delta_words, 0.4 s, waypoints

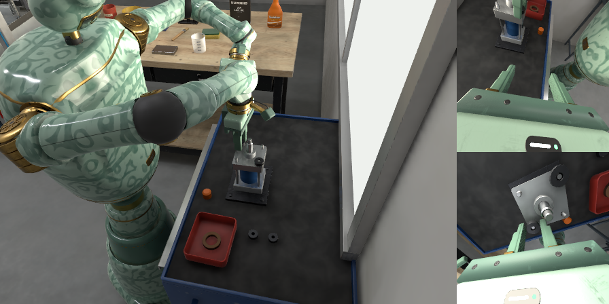R 1 652 688, 0 100 0, -35 0 -94, 30. L -17 643 887, -18 64 -75, -97 -1 22, 70. Base. Camera 795, -4 71 70, 100 5 0

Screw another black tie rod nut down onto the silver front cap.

R up 1 ccw 11 close 15 L right 0 B500500500
